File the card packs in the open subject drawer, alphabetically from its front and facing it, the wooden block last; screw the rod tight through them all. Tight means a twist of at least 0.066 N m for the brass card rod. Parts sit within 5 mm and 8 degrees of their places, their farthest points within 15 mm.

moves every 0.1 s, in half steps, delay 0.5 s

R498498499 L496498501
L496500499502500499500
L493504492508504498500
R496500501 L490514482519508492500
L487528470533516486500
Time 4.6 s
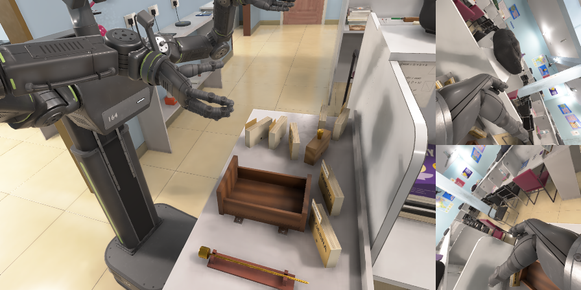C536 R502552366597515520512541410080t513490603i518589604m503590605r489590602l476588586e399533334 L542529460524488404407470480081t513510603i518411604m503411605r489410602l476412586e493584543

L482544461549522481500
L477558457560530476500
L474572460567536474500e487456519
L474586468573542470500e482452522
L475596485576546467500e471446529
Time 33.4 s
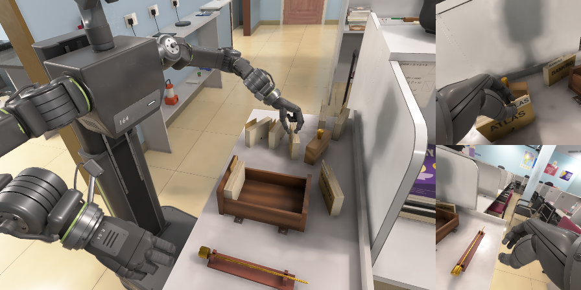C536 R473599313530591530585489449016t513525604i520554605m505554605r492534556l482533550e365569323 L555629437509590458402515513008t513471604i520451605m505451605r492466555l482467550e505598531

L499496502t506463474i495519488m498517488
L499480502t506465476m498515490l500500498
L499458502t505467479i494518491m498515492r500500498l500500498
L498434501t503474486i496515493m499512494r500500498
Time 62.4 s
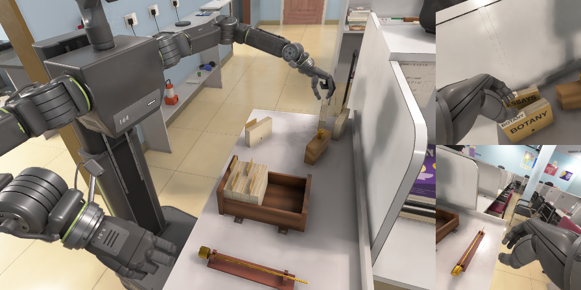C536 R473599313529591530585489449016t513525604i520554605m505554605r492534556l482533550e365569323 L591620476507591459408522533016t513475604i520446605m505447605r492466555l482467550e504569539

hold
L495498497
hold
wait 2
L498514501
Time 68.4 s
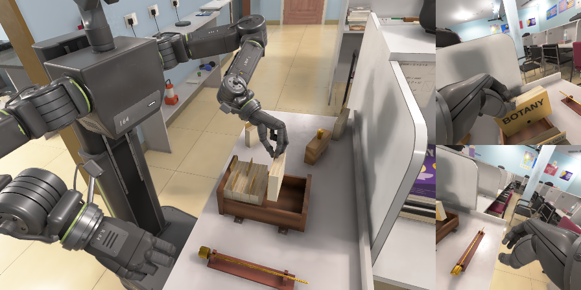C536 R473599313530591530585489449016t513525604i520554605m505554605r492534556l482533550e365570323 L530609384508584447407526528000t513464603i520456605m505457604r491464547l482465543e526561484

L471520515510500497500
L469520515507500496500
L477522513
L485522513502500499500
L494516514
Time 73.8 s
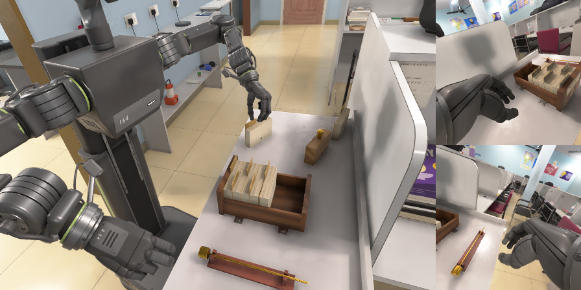C536 R473599313530591530585489449016t513525604i520554605m505554605r492534556l482533550e365569323 L525613439482591462424512564017t512476605i520447606m505447605r492466555l482467550e498570544

hold
hold
hold
hold
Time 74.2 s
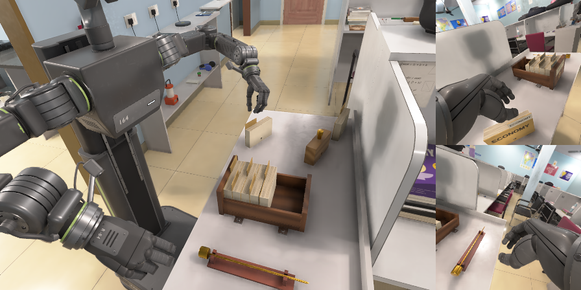C536 R473599313530591530585489449016t513525604i520554605m505554605r492534556l482533550e366569323 L524617456475589463432511573017t512476605i520447606m505447605r492466555l482467550e482579554

hold
hold
L498500499
hold
hold
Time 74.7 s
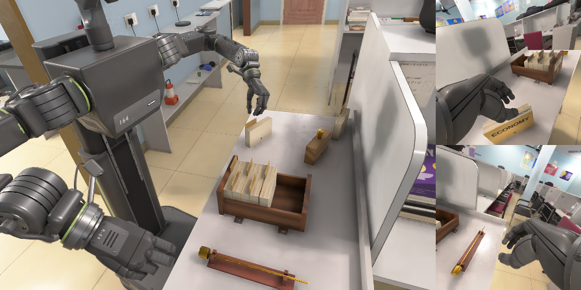C536 R473599313530591530585489449016t513525604i520554605m505554605r492534556l482533550e366569323 L524620457474589464433510574017t512476605i520447606m505447605r492466555l482467550e481579554

hold
L498500501
L498514501
L499528502
L499538502e508490498
L499542502t500495500i500504500m500502501e510488497
L498538501t500493500i500506500m500504501e512486497
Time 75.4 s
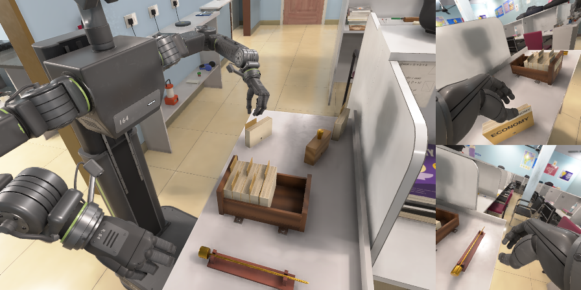C536 R473599313529591530585489449016t513525604i520554605m505554605r492534556l482533550e366569323 L524620457474590464433510574017t512476605i520447606m505447605r492466555l482467550e481579554

L498534501t500493500i500506500m500505500
L498522501t500493499i500506499m500506499
Lt500494499i500506499m500506499
Lt500499500i500505500m500505500
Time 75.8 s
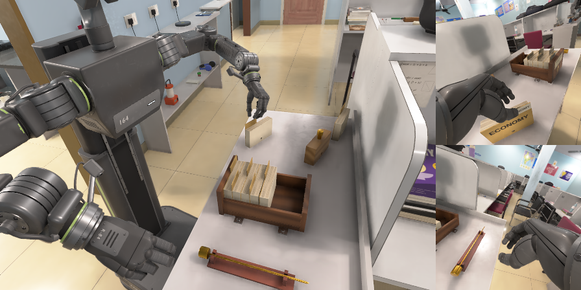C536 R473599313529591530585489449016t513525604i520554605m505554605r492534556l482533550e366569323 L524624457474589464433510574017t512476605i520447606m505447605r492466555l482467550e482579554

Li500501500m500505500
Lt501490496i499503498m500503498
Lt503474488i497511494m499509494r500500498l500500498
L499494502t506462476i495516490m499515489l501500498
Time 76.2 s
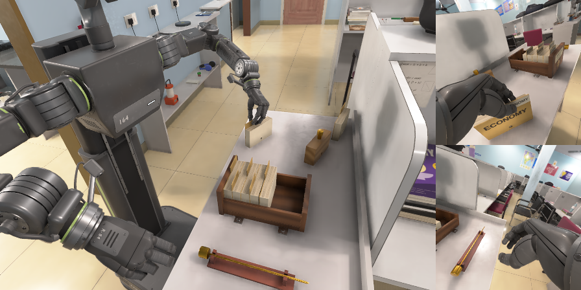C536 R473599313529591530585489449016t513525604i520554605m505554605r492534556l482533550e366569323 L524630457474589464433510574003t512468605i520453605m505452605r492466555l482467550e484577553

L499480502t506461473i494520487m499516489r500500497
L498454501t506464477i494518490m499515491l501500498
L498426501t504471484i495515492m500512493r500500498
L499402496500498500500t504473485r500500498l500500498
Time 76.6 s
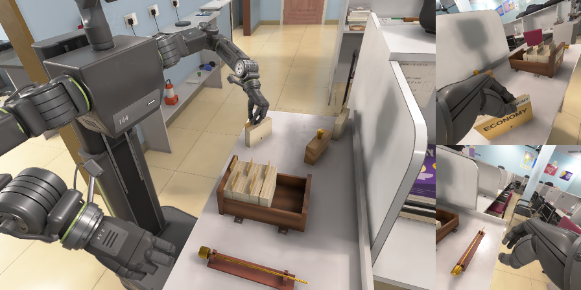C536 R473599313530591530585489449016t513525604i520554605m505554605r492534556l482533550e366569323 L524630457474589464433511574000t512468605i520457606m505456605r492466555l482467550e484577553

L500384485t505469482i495517491m499514491r500500498l500500498
L503388460499492498500t506465478i494518490m500516490r500500498
L505408426501488498500t507463475i494520489m500518489r500500498l500499498
L509436395503482495500r500500498
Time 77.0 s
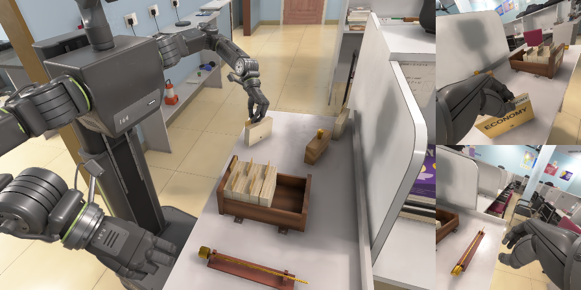C536 R473599313529591530585489449016t513525604i520554605m505554605r492534556l482533550e366569323 L524628457474590464433510574000t512465604i520457605m505456604r492466553l483467548e483577553

L511460376503478495500i495521488m499518488r500499498
L511474367503476495500i495521488l500499499
L510480364503476495500e614436379
L510482364502476493500e603436367
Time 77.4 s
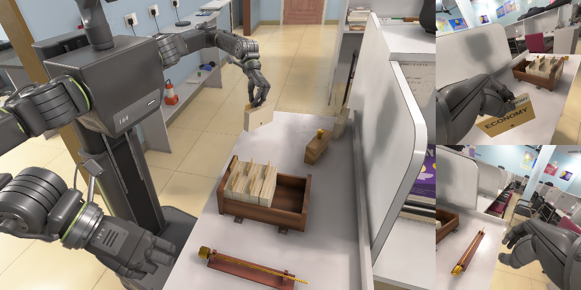C536 R473599313530591530585489449016t513525604i520554605m505554605r492534556l482533550e366569323 L524612456474590464433510573000t512465604i520457605m504456604r492466551l482467546e484576553

L510484364502476493500t506463475r499499499e589438355
L512484363502476493500e574446347
L512484363502476493500e559456339
L512486363502476493500e542464333
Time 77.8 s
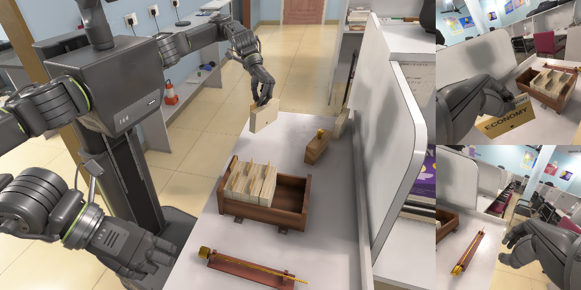C536 R473599313529591530585489449016t513525604i520554605m505554605r492534556l482533550e366569323 L527601435481591464424510564000t512464604i519456605m505456604r492466548l482466544e502566540

L512486363503476495500e527468336
L511490367503476495500e512478336
L510498372503478495500e500488344
L509522395503480495500e495506370
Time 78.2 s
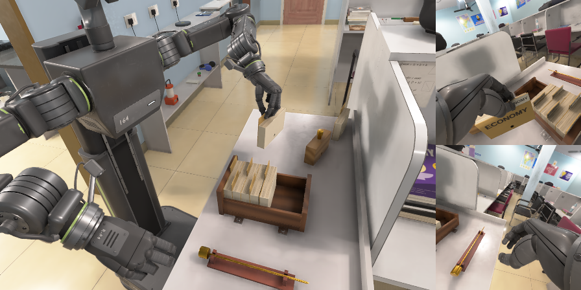C536 R473599313529591530585489449016t513525604i520554605m505554605r492534556l482533550e365569323 L529598411489593464416511554000t512464604i520456605m505456604r491465547l482465543e518556516

L506554429501486496500e497526405
L506570465e501534446
L505570488
L502550501
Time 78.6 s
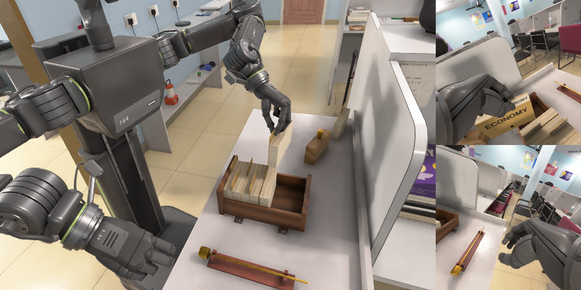C536 R473599313529591530585489449016t513525604i520554605m505554605r492534556l482533550e365569323 L531596387496594465410512542000t512464604i520456605m505456604r491465547l482465543e524549488

L499528504
hold
hold
hold
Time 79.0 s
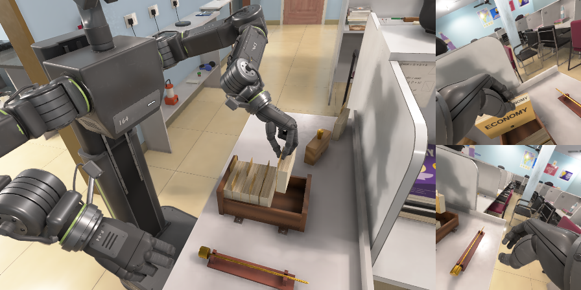C536 R473599313530591530585489449016t513525604i520554605m505554605r492534556l482533550e365569323 L532602372501594466407513533000t512464604i520456605m505456604r491465547l482465543e523552470

hold
hold
hold
L501498504
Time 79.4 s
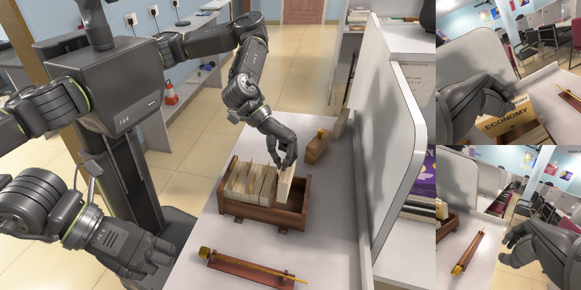C536 R473599313530591530585489449016t513525604i520554605m505554605r492534556l482533550e365569323 L533609372502594466407514533000t512464604i520456605m505456604r491465547l482465543e524555468

hold
hold
L499498504
Lt506464476r500499499
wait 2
L486504508501496496500
L475510514502492493500
L467516514504490493500
L469518513
L474522510
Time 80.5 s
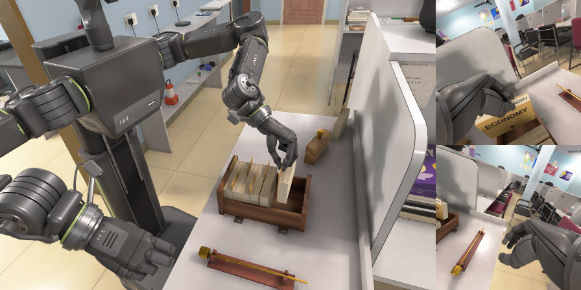C536 R473599313530591530585489449016t513525604i520554605m505554605r492534556l482533550e365569323 L533609372502594466407514533000t512464604i520456605m505456604r491464547l482465543e524556469

L481522506
L489516497
L491508492
L493504492498500501500
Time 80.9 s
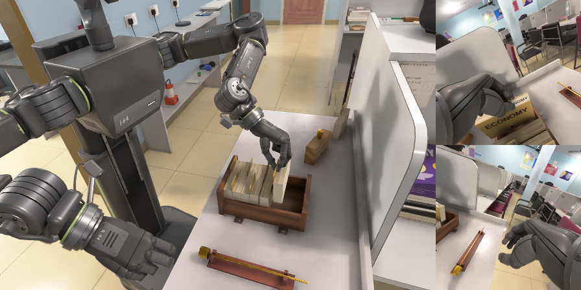C536 R473599313530591530585489449016t513525604i520554605m505554605r492534556l482533550e365569323 L529611374506594467406517529000t512464604i520456605m505456604r491464547l482465543e524556467

L494506495496500501500
L499508502494500502500
L500510506495500504500e501504504
L501512510495500504500
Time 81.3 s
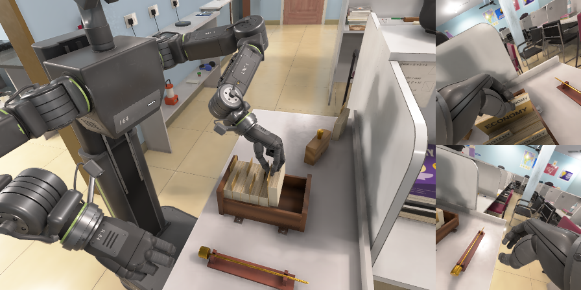C536 R473599313530591530585489449016t513525604i520554605m505554605r492534556l482533550e365569323 L526615374507594468406517529000t512464604i519456605m505456604r491464547l482465543e523558465

L501512512492500502500
L504514513492500502500
L505514515492500502500
L504510513
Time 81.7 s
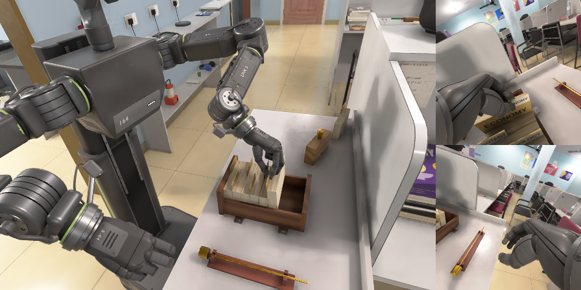C536 R473599313530591530585489449016t513525604i520554605m505554605r492534556l482533550e365569323 L526616373506594466406517528000t512464604i519456605m505456604r491464547l482465543e523559464

hold
hold
hold
L499508502501500504500
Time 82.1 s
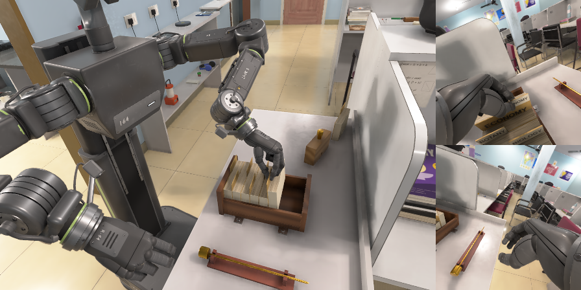C536 R473599313530591530585489449016t513525604i520554605m505554605r492534556l482533550e365569323 L526619374505592462405516528000t512464604i519457605m505456604r491464547l482465543e524560467

L501516502503500510500
L502524501503500512500
L502526501504500513500t504471484i496516492m499514491
L501524502t501490496i499506497m500505497
L499518502502500506500t500501500i500499500m499500500
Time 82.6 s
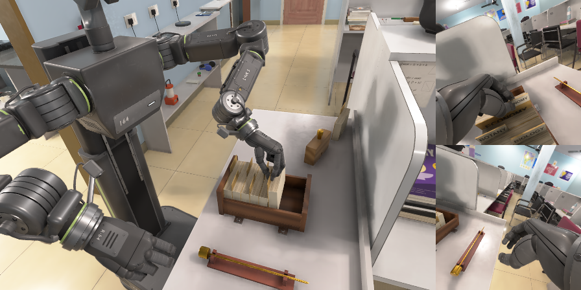C536 R473599313530591530585489449016t513525604i520554605m505554605r492534556l482533550e365569323 L527620375504592461405516528000t512464604i519457605m505456604r491464547l482465543e525562468

L497510503t500501500m500499500
Lt500501500i500498500m500499500
Lt500502500i500498500m500498500
Lt500505500i500495500m500495500r500501501l500500501
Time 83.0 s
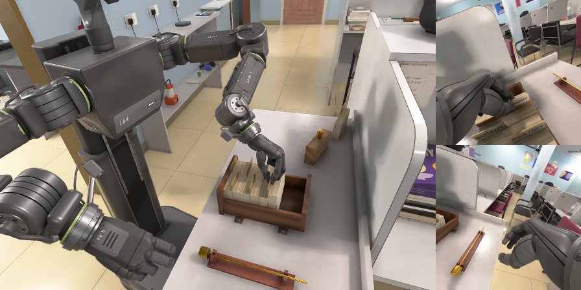C536 R473599313529591530585489449016t513525604i520554605m505554605r492534556l482533550e365569323 L527623375499593462405510528000t512464604i520456605m505456604r491464547l482465543e525564468

Lt500507500i499493500m500491500l500501503
Lt501506500m500491500r500500504l500501502
Li500497500m500496500r500501503l501501504
Lm500501500r500501505l500500503
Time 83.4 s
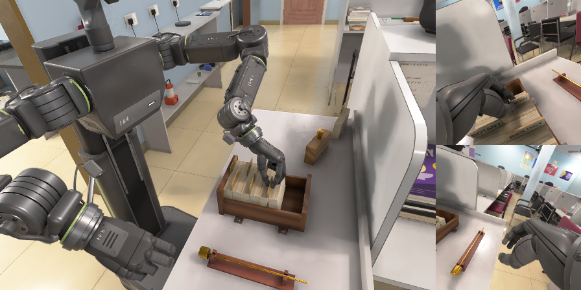C536 R473599313530591530585489449016t513525604i520554605m505554605r492534556l482533550e365569323 L527626375497593463404508528001t512467604i520454606m505454605r491464547l482465543e525565468

L499484502r500501504
L499464504r500501504l500500501e499476502
L504436507r500500502l501500501e497456511
L511414516
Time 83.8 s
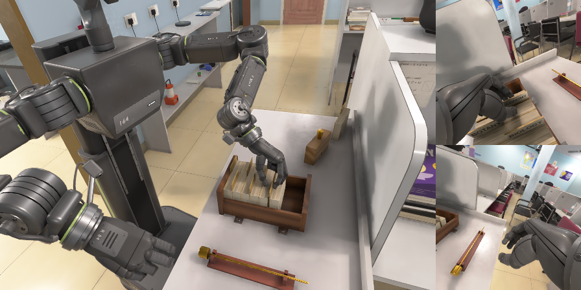C536 R473599313530591530585489449016t513525604i520554605m505554605r492534556l482533550e365569323 L527626375497593463404508528014t512473604i519447605m505445605r491465549l481466545e525565468

L531424541499504498500r500500501
L556448571499506498500l500501501
L576476596499508496500e506496611
L586494608497508497500e500504619
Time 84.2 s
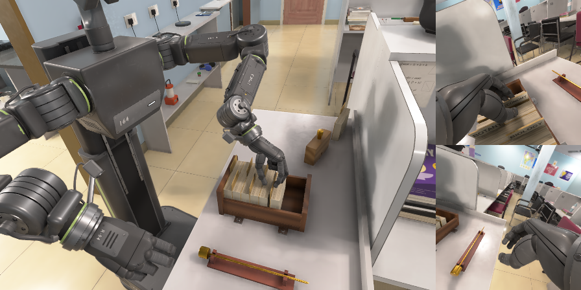C536 R473599313530591530585489449016t513525604i520554605m505554605r492534556l482533550e365569323 L527624375497593463404507528016t513474604i520446606m505446605r491466554l481466548e525564468

L587500610496510495500e492510621
L587504610496510495500e484512615
L587504610498510494500e479512604
L587504610499508496500e474512597
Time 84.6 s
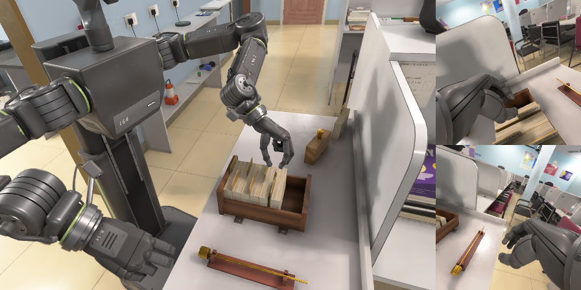C536 R472599313530591530585489449016t513525604i520554605m505554605r492534556l482533550e365569323 L532612380497593463405508530016t513474604i520446605m505446605r492466556l482466549e525557477

L589504611499508496500e472512588
L589504611498508494500e469510580
L589504611498510494500
L589504609498510494500
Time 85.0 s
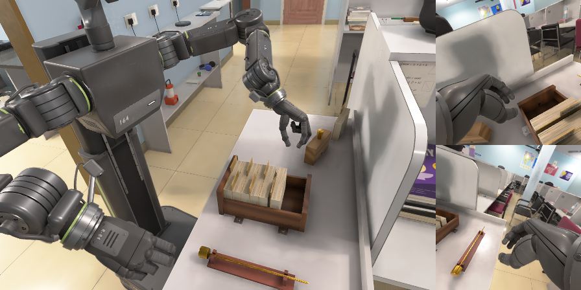C536 R473599313529591530585489449016t513525604i520554605m505554605r492534556l482533550e365569323 L547611398497592462407511535016t513474604i520446605m505446605r492466556l482467550e525558498

L589502609498508494500
L589502609498508494500
L587502610498508494500
L587502610498510494500
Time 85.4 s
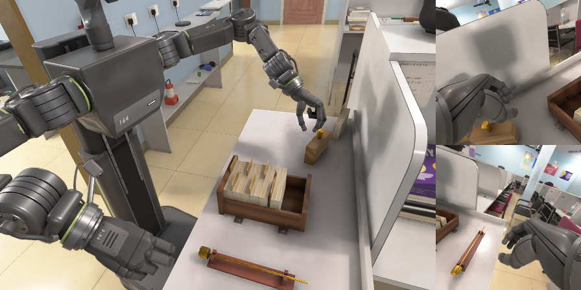C536 R473599313530591530585489449016t513525604i520554605m505554605r492534556l482533550e365569323 L563612417497592461409514540016t513474604i520446605m505446605r492466556l482467550e520560514

L587504610498510494500
L587504610498510494500
L583508603496510495500
L578512596496510495500
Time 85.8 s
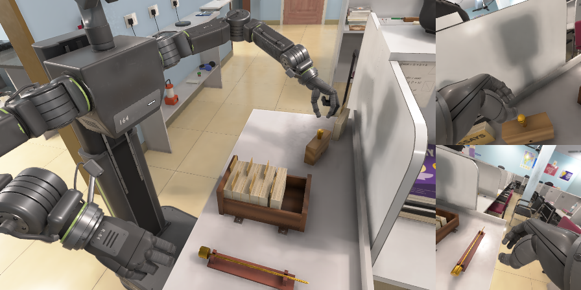C536 R473599313530591530585489449016t513525604i520554605m505554605r492534556l482533550e365569323 L579613435497592460412517544016t513474604i520446605m505446605r492466556l482467550e516562523

L556524571
L533534542499504496500e514524469
L512530519e511512480
hold
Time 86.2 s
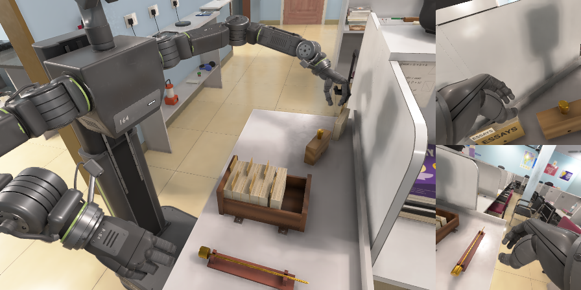C536 R473599313530591530585489449016t513525604i520554605m505554605r492534556l482533550e365569323 L594614454497591459415519549016t513474604i520446605m505446605r492466556l482467550e515568525

L499504502
hold
hold
hold
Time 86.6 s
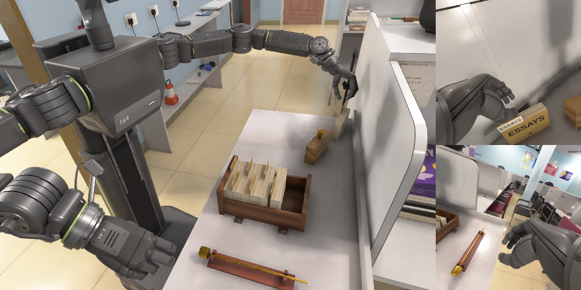C536 R473599313529591530585489449016t513525604i520554605m505554605r492534556l482533550e365569323 L606618467497590457418522553016t513474604i520446605m505446605r492466556l482467550e518574520

hold
L498498499
L495498497
hold
hold
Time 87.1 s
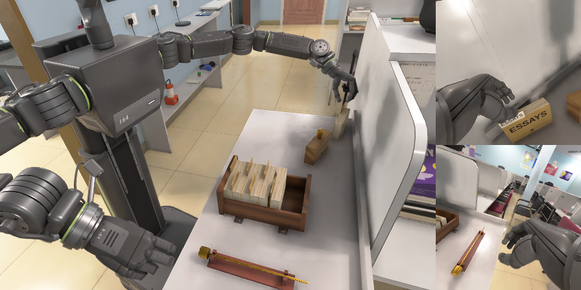C536 R473599313529591530585489449016t513525604i520554605m505554605r492534556l482533550e365568323 L606620468497591458418522553016t513474604i520446605m505446605r492466556l482467550e519574519

hold
L498512501
L499528502
L500540500
L500542500t500498500i500503500m500502500
